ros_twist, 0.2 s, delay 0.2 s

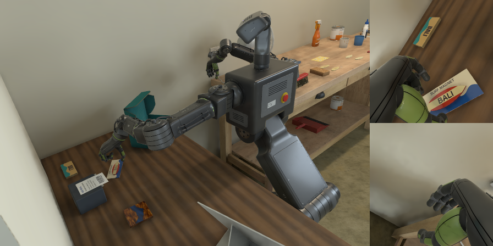R 520 -161 210, -1 -1 -100, 100 0 -1, 43, tips 15 18 124, 21 76 125, 4 75 125, -13 76 122, -28 78 109. L 356 615 54, -1 0 -100, -54 -84 1, 42, tips 15 -6 122, 15 -81 115, 6 -44 74, -10 -40 66, -21 -39 60. Base. Camera -678 869 778, 73 -48 -49, -59 -80 -10

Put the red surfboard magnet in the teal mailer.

right_twist: {linear: {x: 0.000, y: 0.000, z: 0.000}, angular: {x: 0.00, y: 0.00, z: 0.00}}
right_gripper: {position: 0.043}
right_thumb: {thumb_x: 0.000, thumb_y: 0.000, thumb_z: 0.000}
right_index: {index_x: 0.000, index_y: 0.000, index_z: 0.000}
right_middle: {middle_x: 0.000, middle_y: 0.000, middle_z: 0.000}
right_ring: {ring_x: 0.000, ring_y: 0.000, ring_z: 0.000}
right_little: {little_x: 0.000, little_y: 0.000, little_z: 0.000}
left_twist: {linear: {x: -0.002, y: 0.007, z: -0.040}, angular: {x: -0.01, y: 0.01, z: -0.03}}
left_gripper: {position: 0.025}
left_thumb: {thumb_x: -0.002, thumb_y: -0.020, thumb_z: 0.013}
left_index: {index_x: 0.004, index_y: 0.043, index_z: -0.010}
left_middle: {middle_x: 0.000, middle_y: 0.000, middle_z: -0.006}
left_ring: {ring_x: 0.001, ring_y: -0.004, ring_z: -0.011}
left_little: {little_x: 0.000, little_y: 0.000, little_z: 0.000}
cmd_vel: {linear: {x: 0.000, y: 0.000}, angular: {z: 0.00}}
